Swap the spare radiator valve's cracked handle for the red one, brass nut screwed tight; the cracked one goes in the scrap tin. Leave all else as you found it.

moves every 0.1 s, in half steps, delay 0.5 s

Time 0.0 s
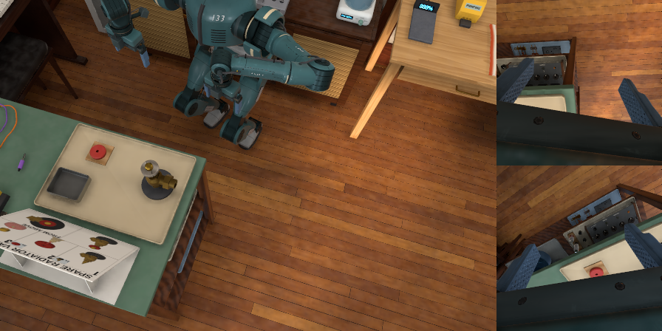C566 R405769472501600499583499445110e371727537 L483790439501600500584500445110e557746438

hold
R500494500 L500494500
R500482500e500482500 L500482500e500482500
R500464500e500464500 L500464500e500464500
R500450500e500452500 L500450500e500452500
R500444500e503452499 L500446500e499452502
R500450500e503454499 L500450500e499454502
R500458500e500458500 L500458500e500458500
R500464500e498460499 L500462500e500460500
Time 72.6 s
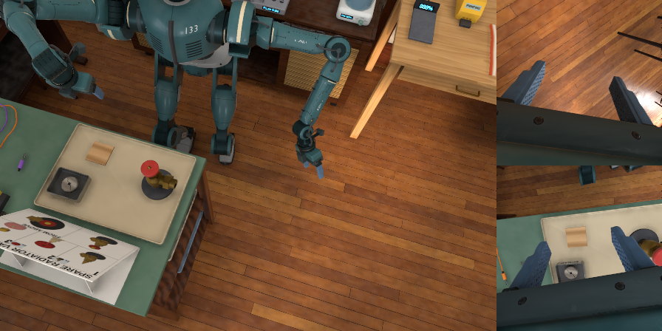C566 R377746426505595531598501481079e338709473 L570863408526586455552448432088e578759475

R494496505 L466536518474496528504e489532473
L464536517472496527500e486546474
L466536518471496529503e484554477
L466534518473498530500
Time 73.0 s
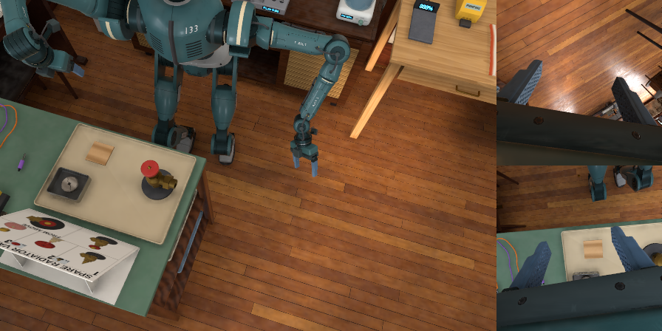C566 R368739436507593537599499484079e342698486 L563870411514580442562448441094e577761473

L468534519474498528504
L467534521474496528500
L468534522474496528503
L469532520475496526500
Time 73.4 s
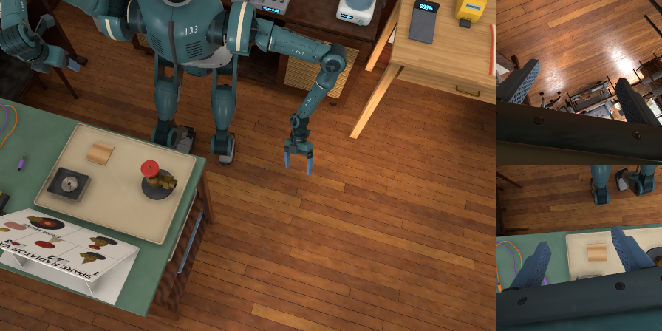C566 R366738437507592538599500483079e343697487 L557878415501569428573450453102e575770467

L473528518477496523500
L478522514482498516500
L487514508488498511500
L494508505494498505500
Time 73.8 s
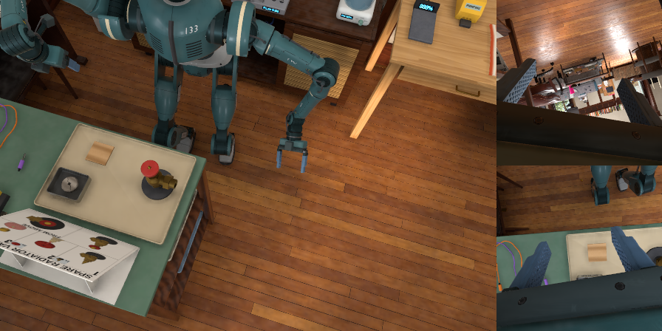C566 R366738437507592538599500483079e342697487 L549886420489551415585460465109e569784463

hold
hold
hold
B500501499
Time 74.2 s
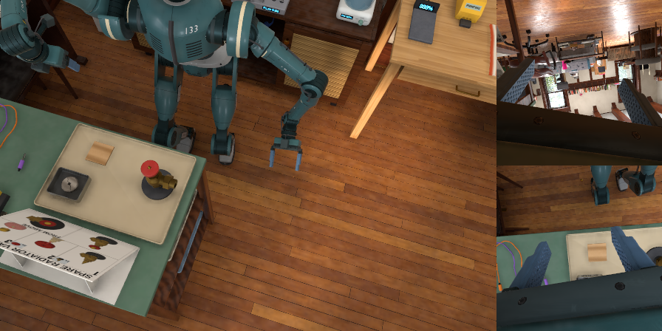C566 R367738437507592538599500483079e342697487 L544890423485537408590467472109e563796464

B499503496
B498506493
B497510488
B496514484
B494518480
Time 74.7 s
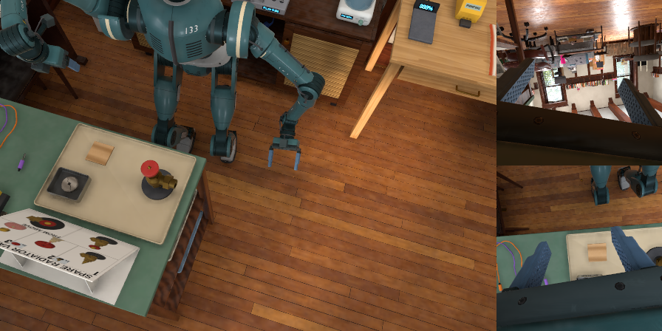C566 R366738437507592538599500483079e343697487 L544891423485536408591468473109e562797464

B493521477
B493524473
B493526469
B492529466
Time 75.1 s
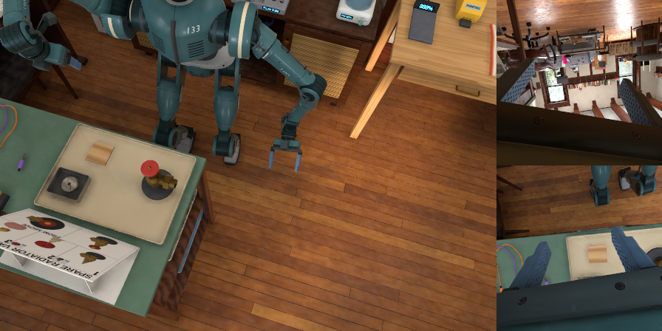C566 R368738440508592538598500480079e346697491 L545891421482536409590468470109e565797461

B491532463
B490534461
B490536459
B489537457
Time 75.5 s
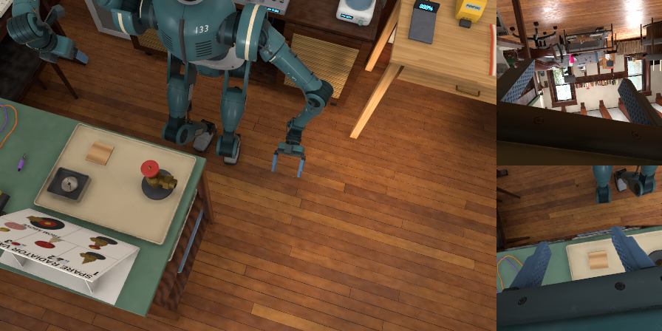C566 R374738448511592537596500472079e354697500 L548891414474536410587468462109e570797453

B489539455
B489540454
B489541453
B489541453
